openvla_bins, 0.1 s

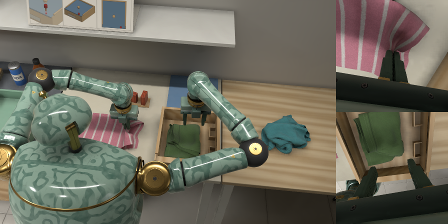R 100 38 1304, -2 64 77, 100 3 0, 59. L -178 61 1456, 1 64 77, 99 8 -8, 2. Base. Camera 1213, 2 -64 -77

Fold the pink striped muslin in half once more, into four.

128 128 128 128 128 128 136 123 124 124 128 130 126 0 128 128 128
